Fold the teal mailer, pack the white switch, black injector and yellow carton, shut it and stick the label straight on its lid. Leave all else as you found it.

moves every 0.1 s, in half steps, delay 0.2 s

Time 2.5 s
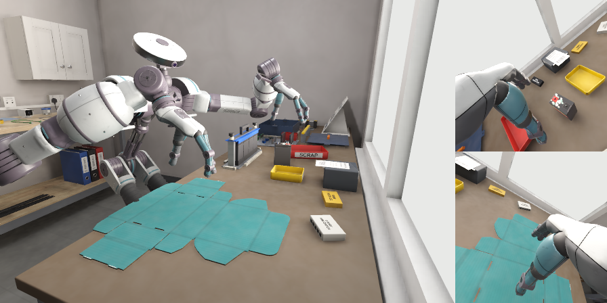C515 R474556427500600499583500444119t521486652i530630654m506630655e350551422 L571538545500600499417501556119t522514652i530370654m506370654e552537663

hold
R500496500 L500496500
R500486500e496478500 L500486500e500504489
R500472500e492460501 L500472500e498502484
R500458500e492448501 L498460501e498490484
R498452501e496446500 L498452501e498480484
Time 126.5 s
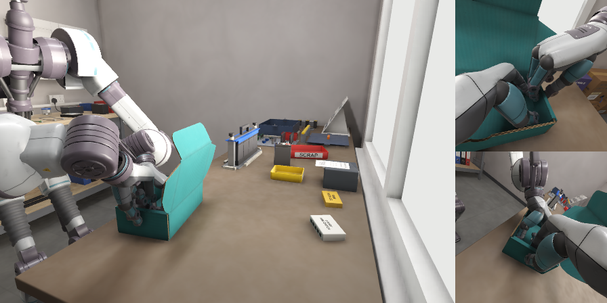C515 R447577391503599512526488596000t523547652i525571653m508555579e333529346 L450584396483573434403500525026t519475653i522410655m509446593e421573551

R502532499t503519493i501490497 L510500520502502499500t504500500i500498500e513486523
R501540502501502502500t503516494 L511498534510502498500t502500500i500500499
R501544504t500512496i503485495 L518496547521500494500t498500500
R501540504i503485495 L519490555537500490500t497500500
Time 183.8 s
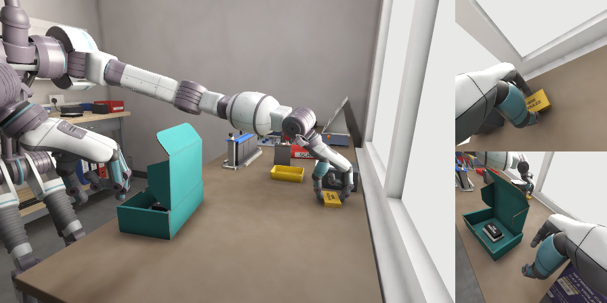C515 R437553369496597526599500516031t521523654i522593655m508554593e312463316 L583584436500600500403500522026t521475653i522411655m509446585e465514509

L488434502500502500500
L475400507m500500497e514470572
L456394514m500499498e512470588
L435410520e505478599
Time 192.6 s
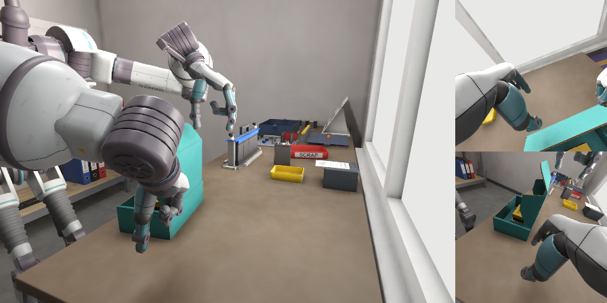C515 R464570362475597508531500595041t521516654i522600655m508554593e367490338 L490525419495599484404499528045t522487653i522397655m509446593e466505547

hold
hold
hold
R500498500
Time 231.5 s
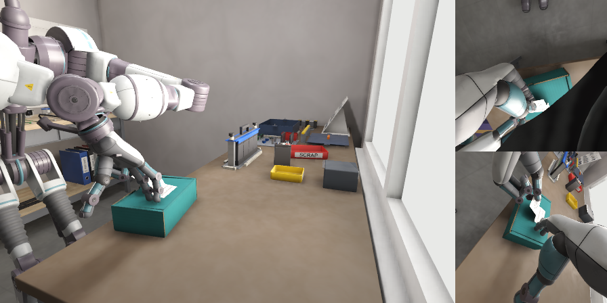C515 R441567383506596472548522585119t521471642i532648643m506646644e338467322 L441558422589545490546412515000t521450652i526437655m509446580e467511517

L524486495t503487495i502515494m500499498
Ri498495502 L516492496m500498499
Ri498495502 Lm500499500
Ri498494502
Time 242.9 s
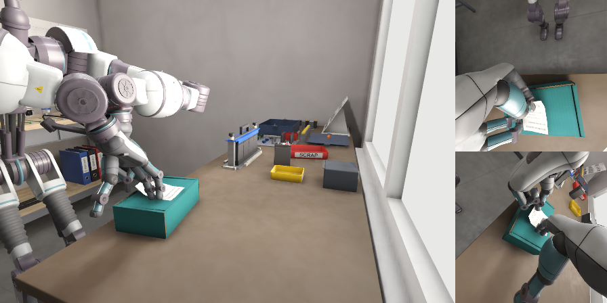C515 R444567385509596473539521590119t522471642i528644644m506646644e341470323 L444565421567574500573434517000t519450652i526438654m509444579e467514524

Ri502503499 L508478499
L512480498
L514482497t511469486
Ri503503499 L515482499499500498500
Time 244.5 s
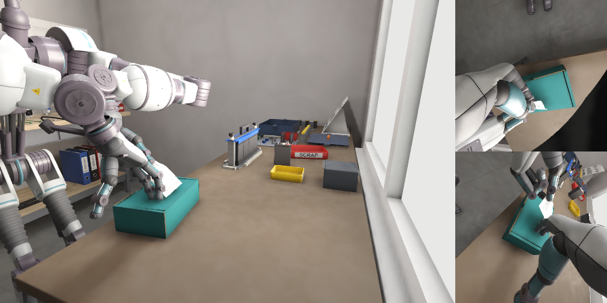C515 R444567385510596474539520590119t522471642i530645643m506646644e340471322 L444553423587547483549415517000t519450652i526438654m509444579e468509526

Lt513469485
L504502500
L515504507491498504500
L524510512481496507500
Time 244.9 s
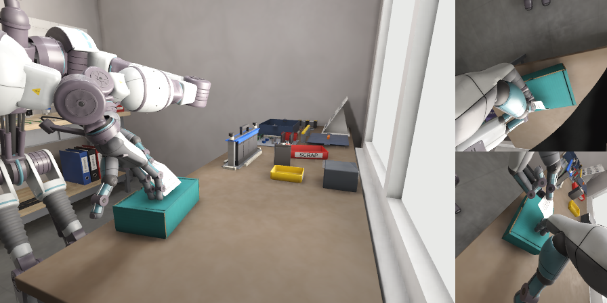C515 R444567384510596474539520590119t522471642i530645643m506646644e340471322 L444553422587545482548414518000t519450652i526438654m509444579e468509526

L521518516483496506500
L509528512489498504500
L498534505
R503508501 L491536504t514469485
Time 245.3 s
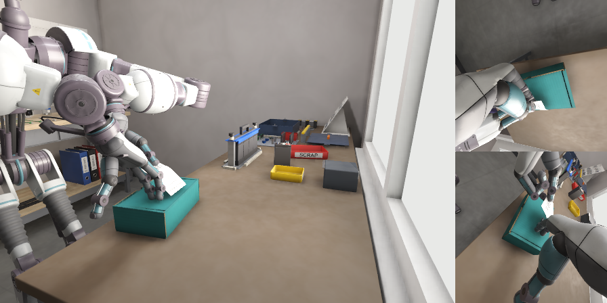C515 R444567385510596474539520590119t522471642i530646643m506646644e340471322 L447556425586547480551418527000t519450652i526438654m509444579e467511536

R513482512493502503500i503502500e530472517 L491534504
R528458528493504503500i502501500e541456523 L493532505
R546456549i500499501 L497522503
R550484558496504501500i498498501
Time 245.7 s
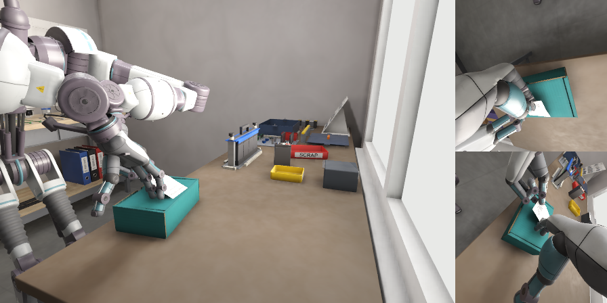C515 R445565386508596473539522589119t522471642i532648643m506646644e342470323 L446562425586547480551419528000t520450652i526438654m509444579e465514537

R537512548498504501500
R522526530i498498500
R507538512i499499500e521514511
R501536504
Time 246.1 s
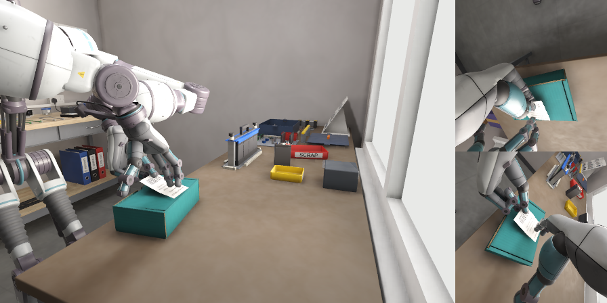C515 R454564396507595470542524588119t522471642i530646644m506646644e355466330 L446564426586547479551419528000t520450652i526438654m509444579e465516538

R500522500 Lt515469485
R498520501
L498500501
hold
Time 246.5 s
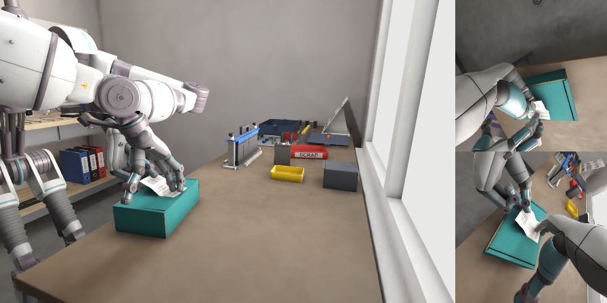C515 R454567397508596473542521588119t521471642i529645644m506646644e355469330 L445564425586547479551419528000t520450652i526438654m509444579e465515538

hold
Lt512476490i505524489
Ri502502499 Lt504492497i501508497
Lt500501500i500499500
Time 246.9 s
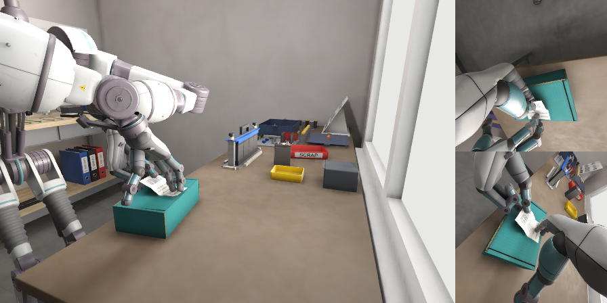C515 R454567397509596474542520589119t521471642i529644644m506646644e354469329 L445564425586547479551419528000t520450652i526438654m509444579e465516538

hold
Lt501501500i500499500
Ri502503499
Lt501503500i500498500
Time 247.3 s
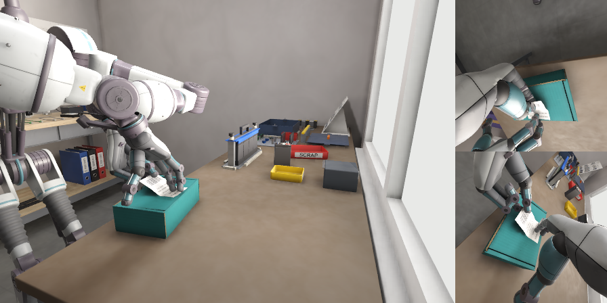C515 R455567397509596474542520589119t521471642i529644644m506646644e354469329 L445564426586547479551419528000t519452652i525436655m509444579e465516538

Lt502507500i499490500m500501504
Ri503502500 Lt502512501i498483500m500500507
Lt501511501i497481498m500500507
Li498485498m500499505
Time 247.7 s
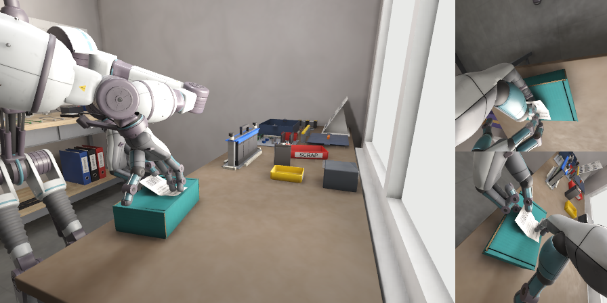C515 R454567397509596474542520589119t521471642i530645643m506646644e355469329 L445564426586547479551419528000t520457652i525430655m509445581e465516538

Lt500502500i498491498m500500503
Ri501500500 Lt500499500i499495500m500500503
Ri500499500 Lt500499500i499498500m500500503
Li499499501
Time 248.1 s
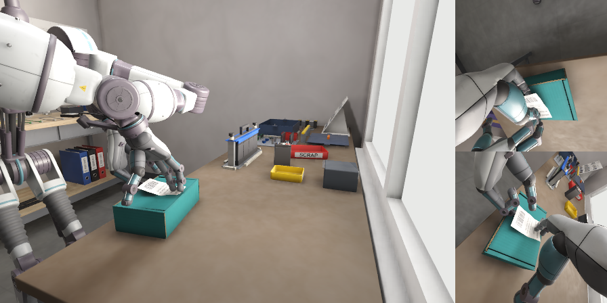C515 R455567397509596474542520589119t521471642i531647643m506646644e355469329 L446564425586547479551419528015t521465653i523414653m509444588e465515538

Ri500498501 Li499501501m500500502
Li499502502
Ri500497502 Li500503501m500501502
Li500504501
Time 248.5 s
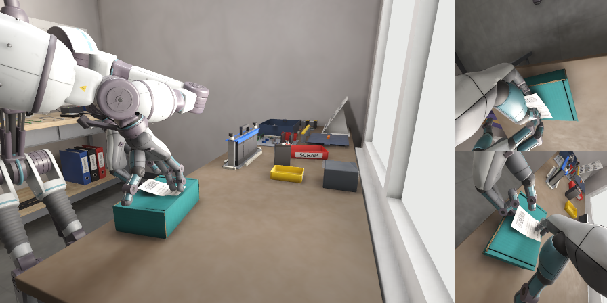C515 R454567397509596474542520589119t522471642i530647642m506646644e355469329 L445564426586547479551419528014t521464653i522414654m509445591e465516538

Li500504500
Ri500496502 Li500504500m500500501
hold
Li500504499
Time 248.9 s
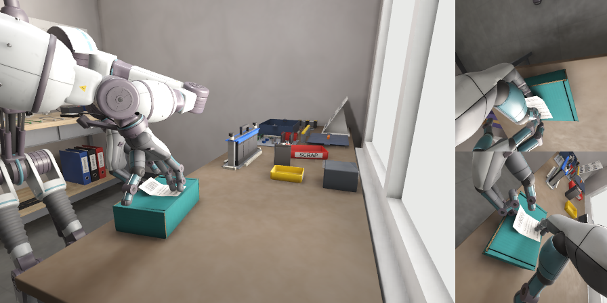C515 R454567397509596474542520589119t522471642i530647643m506646644e355469329 L445564425586547479551419528013t521464653i523417655m509445592e465516538

Ri500495502
hold
Ri500495503 Li500501500
R500512496 Li500499500
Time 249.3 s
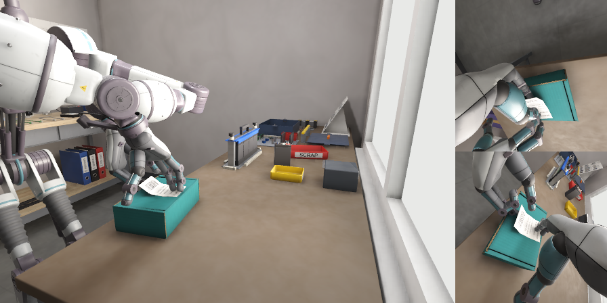C515 R454567397509596474541520589119t522471642i530646643m506646644e355469329 L445564426586547479551419528011t521464653i523421655m509445593e465516538

Ri501495503
hold
hold
Ri500494503 L501502497
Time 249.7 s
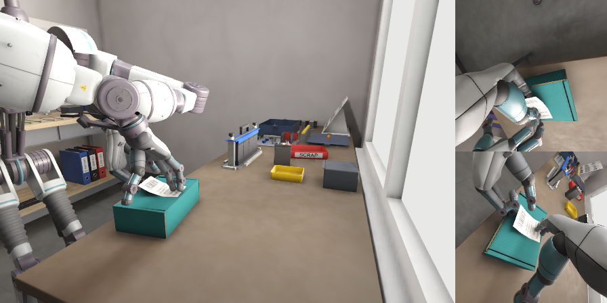C515 R455567397509596474542520589119t521471642i530647643m506646644e355469329 L445564426586547479551419528011t521464653i523420655m509445593e465516538

hold
Ri500493503
Ri500493502
hold
L503502501500504500500
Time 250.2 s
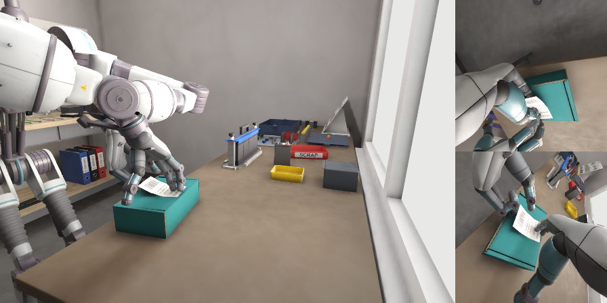C515 R454567397509596474542520589119t521471642i530646643m506646644e355469329 L445564425586547479551419528011t521464653i523420655m509445593e465516537

L504500505500508500500
Ri501493504 L505500509500510500500
L505498509500512500500
Ri501492504 L504500505
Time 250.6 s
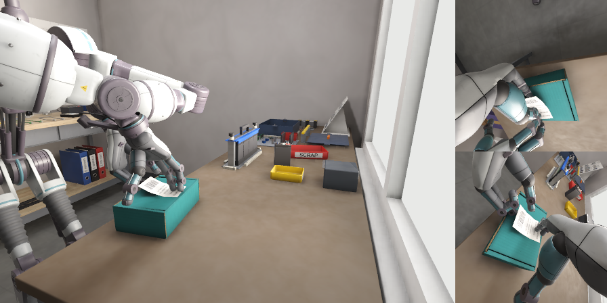C515 R455567397509596474542520589119t521471642i530646643m506646644e355469329 L445564426585547476552419526011t521464653i523420655m509445593e465515540

L503500503501504502500
L502502499
hold
Ri500492504
